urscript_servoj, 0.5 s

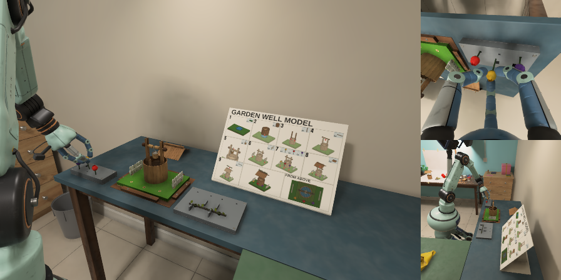R joints -53 19 118 -56 50 38, 340 266 81, 44 -27 -86, 54 84 0, 17, tips 0 -16 147, 15 9 147, -15 8 147. Torso joints 184. Base. Camera -148 -398 454, 87 31 -37, 35 -94 4
servoj([-0.9258, 0.3267, 2.0647, -0.9850, 0.8660, 0.6645])
rq_move(224)
set_thumb([0.000, -0.016, 0.147])
set_index([0.015, 0.009, 0.147])
set_middle([-0.015, 0.008, 0.147])
set_torso([0.184])
set_base([0.000, 0.000, 0.0000])

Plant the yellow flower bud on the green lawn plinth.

servoj([-0.7457, 0.2218, 2.1193, -1.0083, 0.8109, 0.4987])
rq_move(228)
set_thumb([0.000, -0.015, 0.146])
set_index([0.014, 0.009, 0.146])
set_middle([-0.013, 0.008, 0.146])
